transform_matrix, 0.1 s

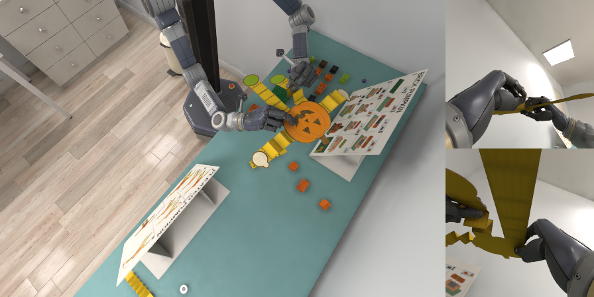R 714 -52 334, 72 69 -6, 10 -2 99, 0, tips 15 40 124, 24 49 125, 9 51 124, -9 40 60, -20 38 54. L 613 14 344, 48 -87 4, -29 -20 -93, 0, tips 15 -45 124, 24 -53 125, 5 -51 125, -10 -42 56, -22 -41 51. Base. Camera 910 -362 920, -35 14 -93, 47 88 -4
right matrix: -0.687 0.099 0.720 0.714 0.723 -0.015 0.691 -0.052 0.080 0.995 -0.061 0.334; gripper: 0.000; thumb: 0.015 0.040 0.124; index: 0.024 0.049 0.125; middle: 0.009 0.051 0.124; ring: -0.009 0.040 0.060; little: -0.020 0.038 0.054
left matrix: -0.825 -0.293 0.483 0.613 -0.441 -0.201 -0.875 0.014 0.354 -0.935 0.037 0.344; gripper: 0.000; thumb: 0.015 -0.045 0.124; index: 0.024 -0.053 0.125; middle: 0.005 -0.051 0.125; ring: -0.010 -0.042 0.056; little: -0.022 -0.041 0.051
base: 0.000 0.000 0.000

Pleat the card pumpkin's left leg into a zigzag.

right matrix: -0.687 0.098 0.720 0.713 0.722 -0.014 0.691 -0.052 0.078 0.995 -0.062 0.334; thumb: 0.019 0.070 0.108; index: 0.018 0.031 0.117; middle: 0.006 0.040 0.117; ring: -0.009 0.040 0.059; little: -0.020 0.039 0.054
left matrix: -0.825 -0.290 0.485 0.614 -0.443 -0.200 -0.874 0.014 0.351 -0.936 0.037 0.345; thumb: 0.016 -0.065 0.115; index: 0.020 -0.042 0.120; middle: 0.005 -0.042 0.119; ring: -0.010 -0.042 0.057; little: -0.021 -0.041 0.051
